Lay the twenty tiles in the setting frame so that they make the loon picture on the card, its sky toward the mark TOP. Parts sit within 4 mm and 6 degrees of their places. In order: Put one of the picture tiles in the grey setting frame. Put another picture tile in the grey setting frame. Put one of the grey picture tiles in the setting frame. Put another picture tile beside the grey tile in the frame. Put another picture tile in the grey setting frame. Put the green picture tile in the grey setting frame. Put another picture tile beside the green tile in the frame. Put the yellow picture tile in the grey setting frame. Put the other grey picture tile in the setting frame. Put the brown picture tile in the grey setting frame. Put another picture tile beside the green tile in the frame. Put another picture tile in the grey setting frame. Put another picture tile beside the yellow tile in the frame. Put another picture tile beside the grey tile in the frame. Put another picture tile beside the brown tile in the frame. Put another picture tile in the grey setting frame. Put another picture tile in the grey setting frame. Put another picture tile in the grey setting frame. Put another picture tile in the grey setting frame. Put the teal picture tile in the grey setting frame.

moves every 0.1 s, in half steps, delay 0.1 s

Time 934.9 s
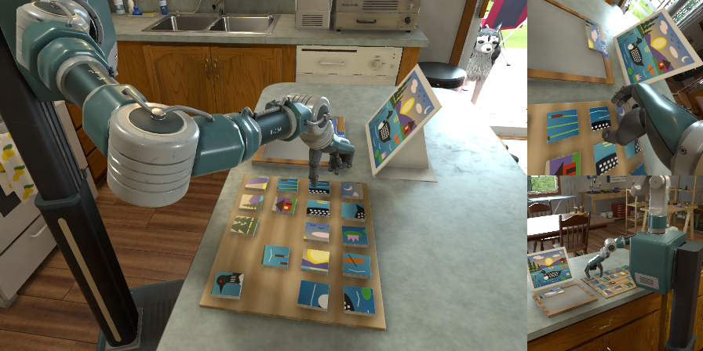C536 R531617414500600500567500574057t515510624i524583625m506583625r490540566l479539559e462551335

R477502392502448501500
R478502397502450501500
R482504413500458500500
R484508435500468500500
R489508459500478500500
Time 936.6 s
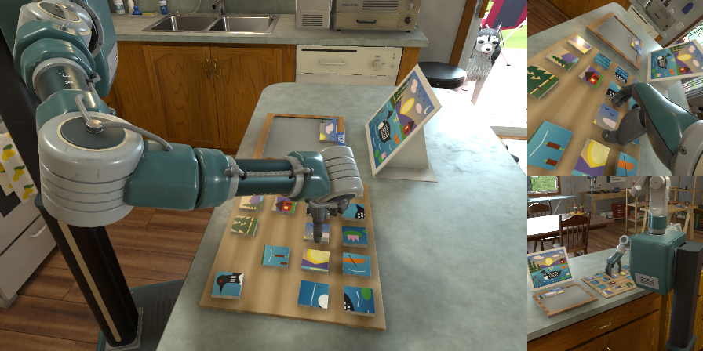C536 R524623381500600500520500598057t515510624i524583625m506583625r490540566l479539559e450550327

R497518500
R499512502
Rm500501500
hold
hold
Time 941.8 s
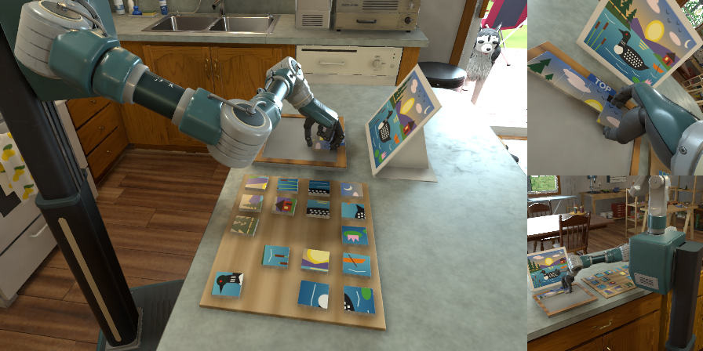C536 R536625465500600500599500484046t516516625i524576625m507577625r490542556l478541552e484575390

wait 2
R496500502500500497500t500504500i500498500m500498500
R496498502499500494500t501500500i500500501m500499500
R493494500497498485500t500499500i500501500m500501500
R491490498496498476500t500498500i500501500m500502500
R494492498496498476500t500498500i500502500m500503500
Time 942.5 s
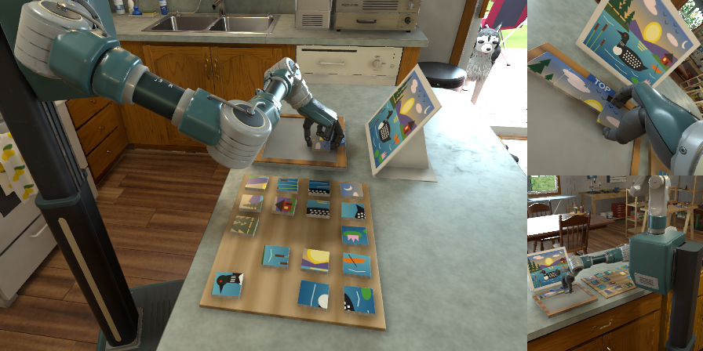C536 R535624465503600499599497484047t516515625i524578626m507577626r490542556l478541552e484576389

R501494498498500483500t500496500i500504500m500504500r500499501l500499501
R510498497499500492500t499496500i500505500m500504500r500499504l501498503
R520498497l501498503e506490499
R525498497r500499507l500499505
R524500498r500499505l500500504
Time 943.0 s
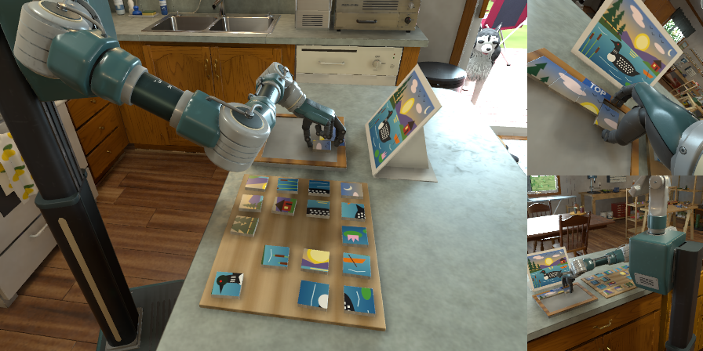C536 R537623464517599497597483485058t515510625i524583626m507583626r490541560l479539554e483576388

R516500499r500499504
Rr500500502l501500502
R502500501t500502500
Rl500500501
hold
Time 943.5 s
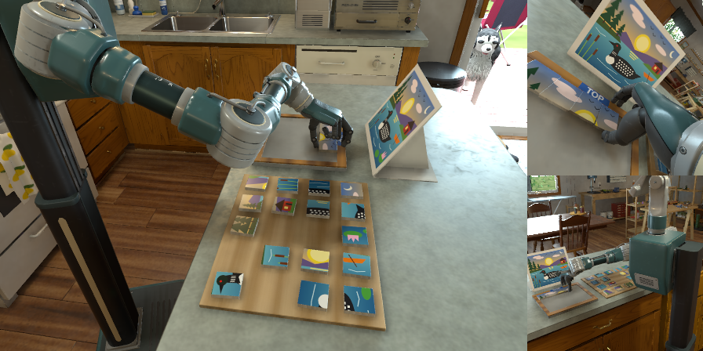C536 R541623464517599497597483485060t515509625i524583626m507583626r490540566l479539559e484575388

Rt500503500
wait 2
R493498502t500504500
R492492501t500504500
R495480496500504503500t500504499
R499468489501512508500t500501500
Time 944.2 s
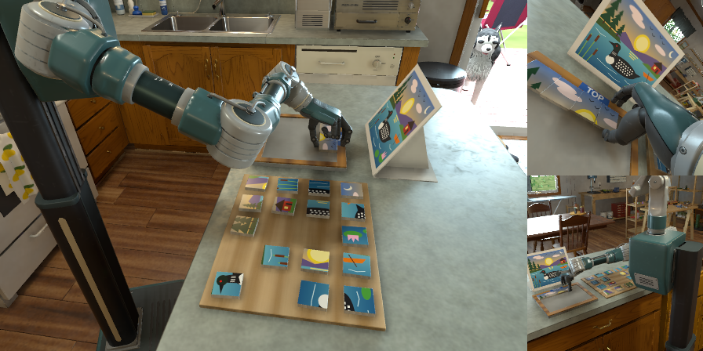C536 R541623464517599497597483485057t515511625i524583626m507583626r490540566l479539560e484575388

R502470474501526511500t500498500
R505480458503542512500
R509490436504562511500e501498506
R511496417505578509500e500502507
R512498409505586509500e498504506
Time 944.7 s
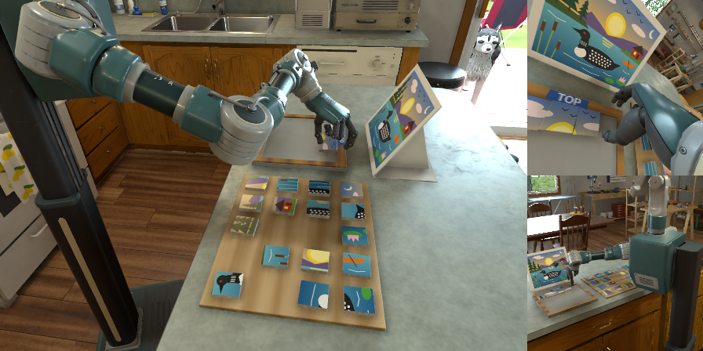C536 R542617453506600497587493451057t515511624i524583626m507583626r490540566l479539560e485573389

R512500406505588509500e498506506
R511500407504588505500e501500506
R510500409502588501500e514470495
R509500413498582499500e524442488
R508500420498574499500e524438488
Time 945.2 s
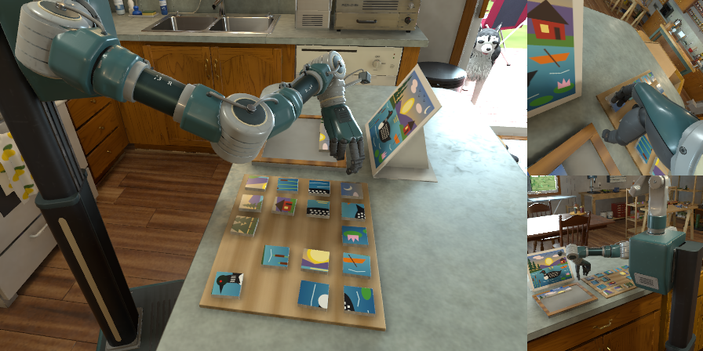C536 R545618429500600501529501404057t515511624i524583626m507583626r490540566l479539560e485572389

R506502436498558499500e516456495
R504504455498542499500e510474500
R501504473500528500500e505488504
R499502484500516500500
R498502493
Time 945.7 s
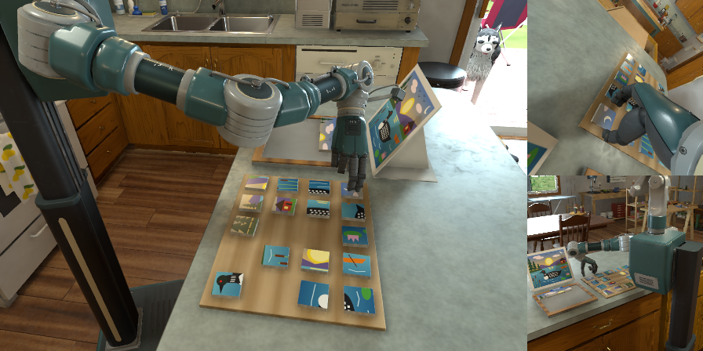C536 R547619416500600500488500401057t515511624i524583626m507583626r490540566l479539560e489562386

R498502499500502500500
hold
hold
R496498502
hold
hold
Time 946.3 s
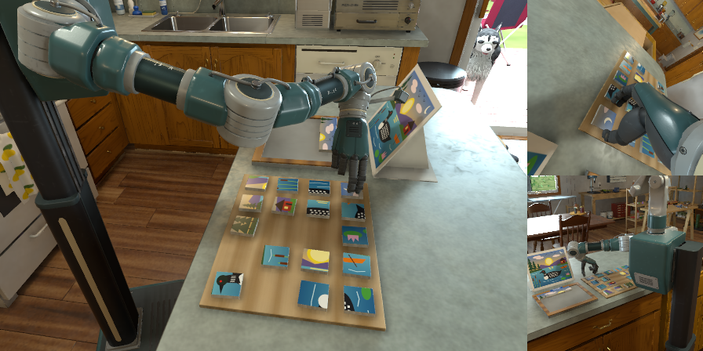C536 R547619416500600500486500401057t515511624i524583626m507583626r490540566l479539560e489562386

hold
R498512503497500500500
R498524503
R498530503
R496526502
R494520501
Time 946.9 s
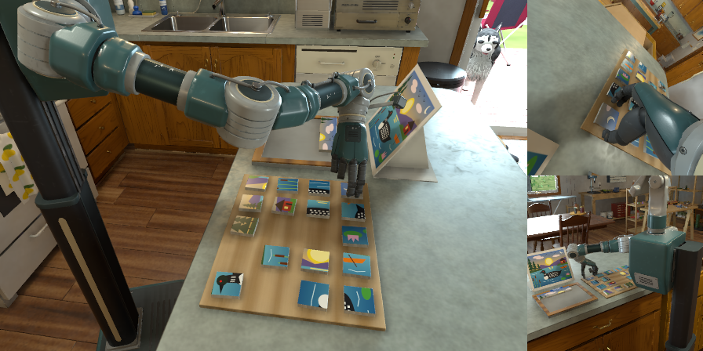C536 R547623416499600499486499401057t515511624i524583626m507583626r490540566l479539560e488564388

R496512502
R499504502
hold
hold
Rt500506500i500495500m499494500
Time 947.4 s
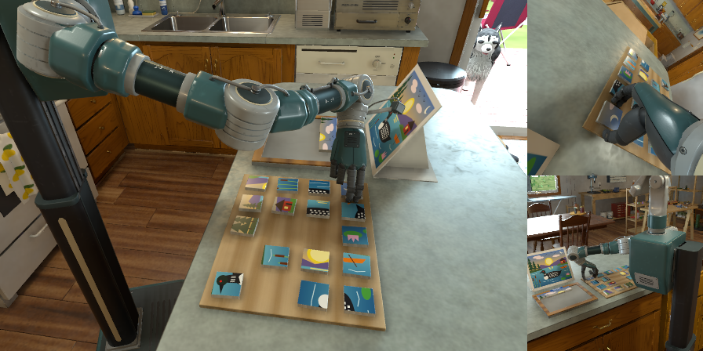C536 R547626416500600500486500401057t515511624i524583626m507583626r490540566l479539560e488566389

Rt501511500i500489500m499488500
Rt501512500i500489500m500488500
Rt501511500i500494500m500494500
Rt501503500i499498500m500499499
R496502499t501508499i499497499m500497498r500500497l500500498
R496498499l501500497
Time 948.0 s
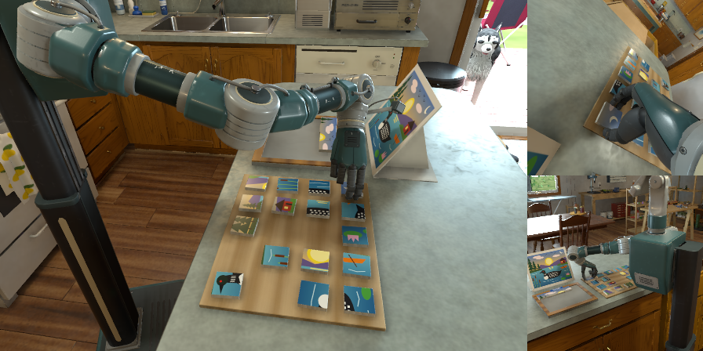C536 R547626416500600500486500401046t514514625i524575626m506575626r490540566l479539559e488565389

R496494499t501510499i500495499m500495499r500500497
R497484500r500500497l501501497
R496472502r500500497
R498466503501496498500
R495466504506492499500r500500497l500500498
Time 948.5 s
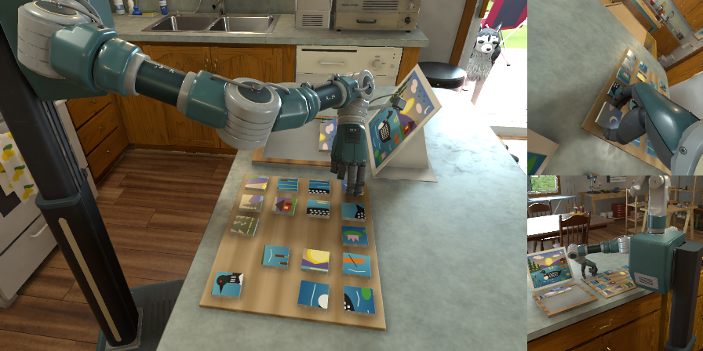C536 R547623416500600499486499401045t515514625i524575626m506574626r490540561l479540555e488565388

R495470506507480500500
R493478512507466500500e499484469
R493486520509448502500r499501499l500501498e496484462
R489494527509430502500e493486454
R488498531509416502500
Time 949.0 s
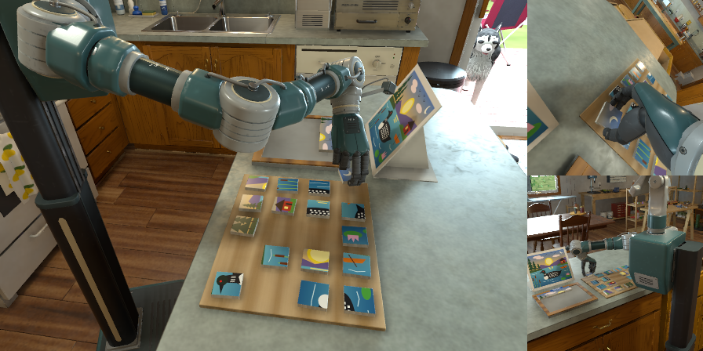C536 R546617419498600506516506401045t515514625i524575626m506574626r490541558l479541552e488561380

R489500534509412505500r500501499
R490498533506412505500
R489500534503412502500
R489500534502412501500e488486460
R488500536502412501500e488484463
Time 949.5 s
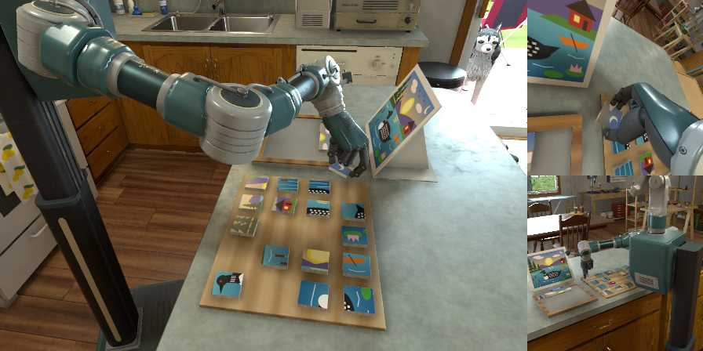C536 R544617427491599506580511441045t515514625i524575626m506574626r490542557l478541552e484559369

R490498535502412501500e488484466
R488498536502412501500e489488471
R488498536502412501500e490490474
R488498536503412500500e490492477
R489498534503412500500e494492485
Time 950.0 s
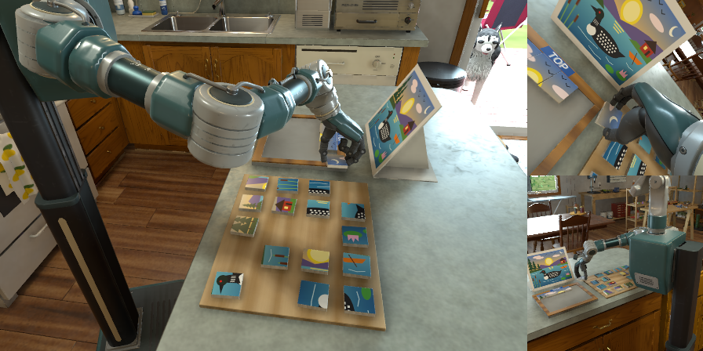C536 R541617435489599498599512506045t515514625i524575626m506574626r490542557l479541551e482555361

R489498534502412501500e498492493
R489498534502412501500e505494506
R488500536502412501500
R489500534502416501500
R490498533502422501500
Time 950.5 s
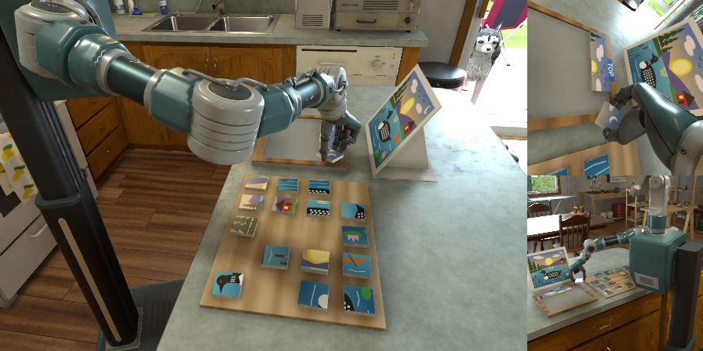C536 R539617444493599490561512579045t515514625i524575626m506574626r490542557l479541551e482554360

R489500527502434501500
R490502520502448501500
R492502514502464501500
R494500508500478500500
R495500506500488500500
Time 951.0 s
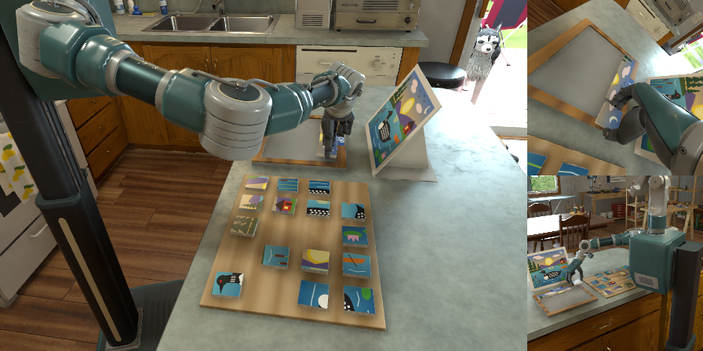C536 R537618449498599489518511598045t515514625i524575626m506574626r490542557l479541551e485556367

hold
hold
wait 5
R495506496500498500500
R495514494500494500500
R495520494
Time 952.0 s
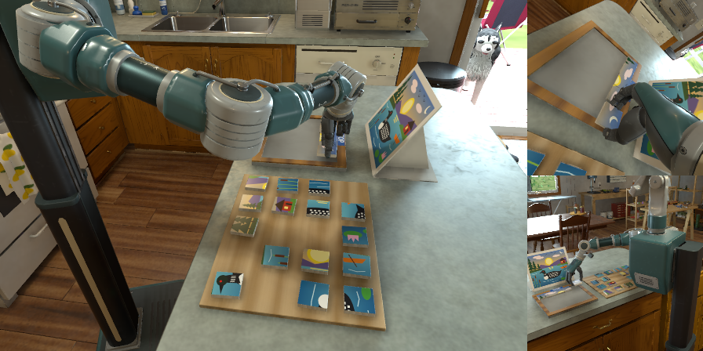C536 R537619449498599489515511598045t515514625i524575626m506574626r490542557l479541551e485557368

R497520498
R502514501
R504508501
R504504501
R499504502
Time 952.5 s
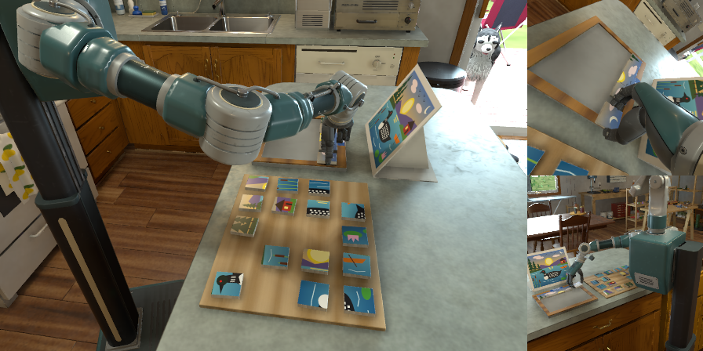C536 R537623448498599489513511599045t515514625i524575626m506574626r490542557l479541551e484559369

hold
R496500502
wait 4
R497500500
hold
hold
R497500500501500498500t500505500i500498500m500498500
R496498499507500498500t500499500i500499500m500499500
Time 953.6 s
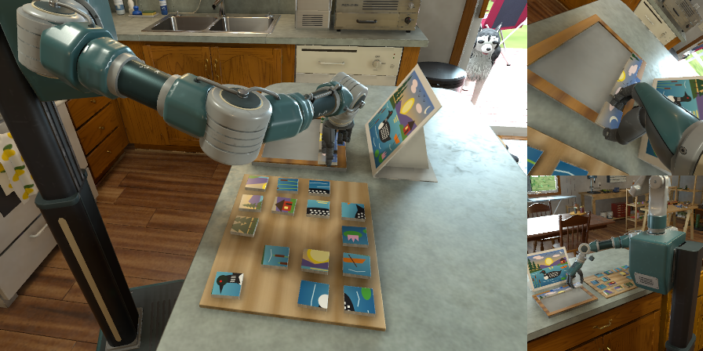C536 R538624448498599489512511599045t515514625i524575626m506574626r490542557l479541551e484560369

R492496497518504496500i500501500m500501500e486506472
R491494495528506496500t500499500i500502500m500502500
R491490495529506495500t500498500i500503500m500503500
R493490502526502495500t500497500i500503500m500503500
R497494513t500496500i500507500m500507500r500499502l500499502
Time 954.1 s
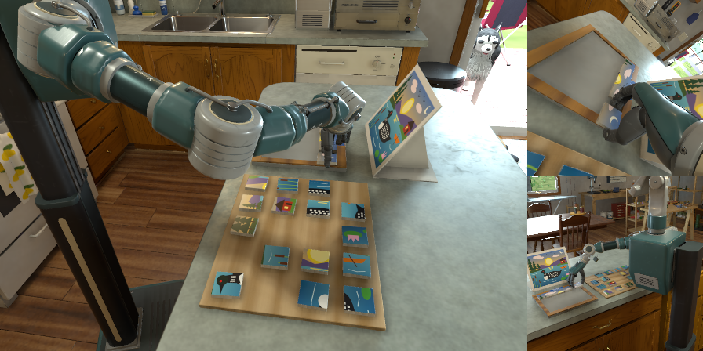C536 R537623447501600505516495599050t514512625i524577626m506577626r490542557l478541551e480562362

R500498526506500499500t501499500r500497503l500498505
R504498531i499503500r500499506
R502498530
R501500518r500500503l501500502
R498500509r500500502
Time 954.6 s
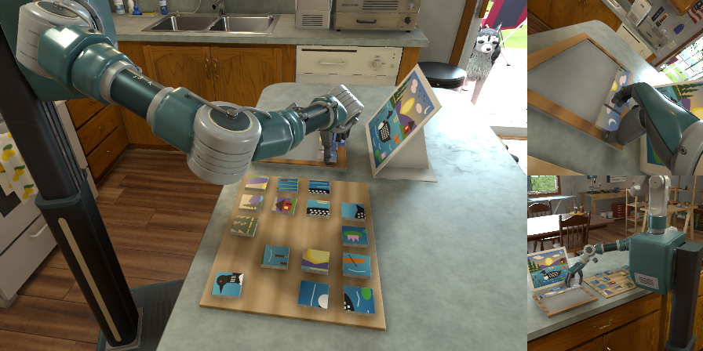C536 R538622453502599512516488598059t515509625i524583626m506584626r490540563l478539556e480564364

Rt500501500r500500502l500500502
R496498502r500500502l500500502
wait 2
R497496498
R496492495
R492480491497496500500
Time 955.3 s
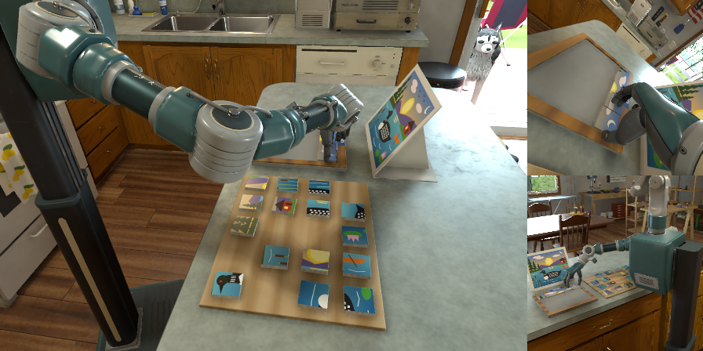C536 R538622453502599512516488598058t515510625i523583626m506584626r490540566l479539559e481564364

R485470486494490501500
R472474471492478501500
R457488451490466500500
R436498426490450500500
R421500406492436501500e472490451
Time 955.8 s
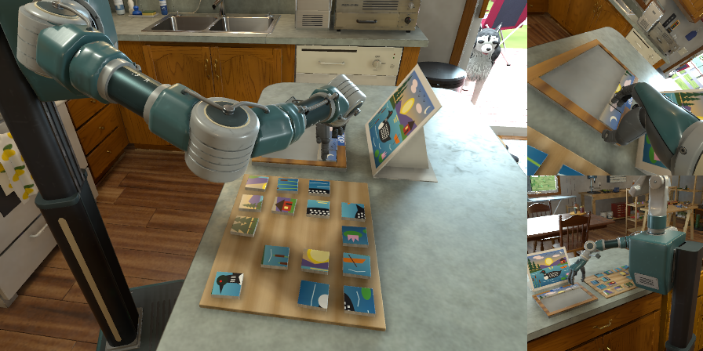C536 R534617448501600508505492600058t515510625i523583626m506584626r490540566l479539559e479561360

R414498396493430500500e469482446
R412498394493428500500
R411498396496428499500
R409498395499428502500
R411498393499428502500
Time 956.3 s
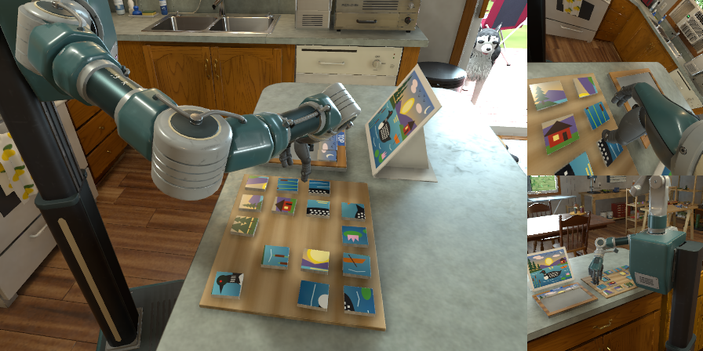C536 R512617421501600501446500584058t515510625i523583626m506584626r490540566l479539559e471558346

R412500394499430502500
R419502402498434503500e461480459
R426506413498442503500e462478464
R441506432499452502500
R453508449500464503500
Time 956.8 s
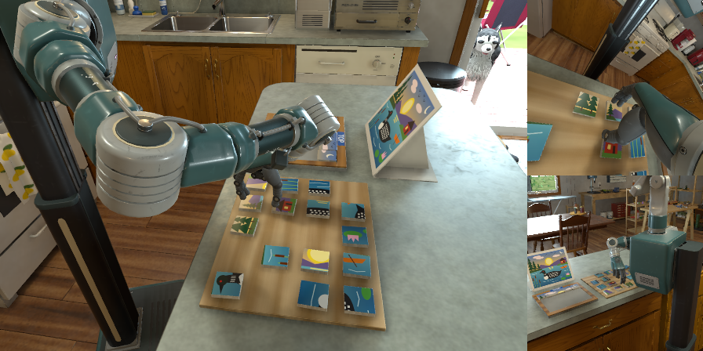C536 R493618398501600501411500545058t515510625i523583626m506584626r490540566l479539559e459553334

R470506467499476502500
R482506481499488502500
R492504494499494502500
R496502499
hold
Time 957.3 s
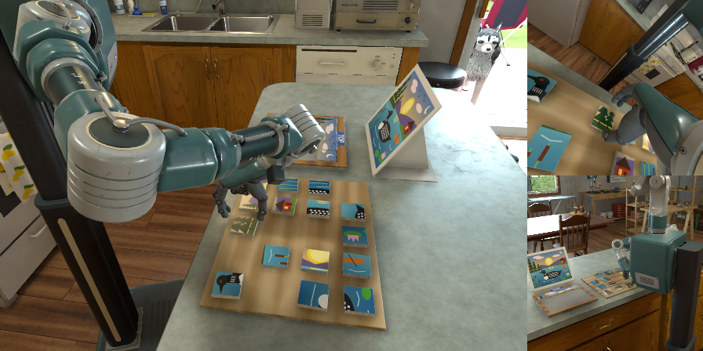C536 R485620387500600501403500522058t515510625i523583626m506584626r490540566l479539559e455552331

hold
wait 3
R500512500
R501524498
R500530500498500499500
R497528500
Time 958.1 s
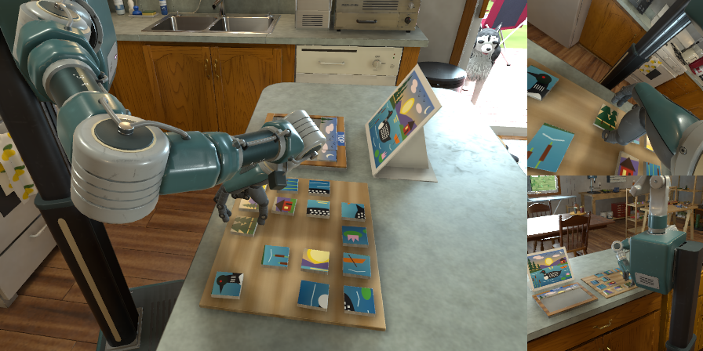C536 R485623387499600500402499522058t515510625i523583626m506584626r490540566l479539559e456553331

R496520502
R496512502
hold
hold
Rt500505500i500495500m500494500
Rt500511500i500490500m500489500
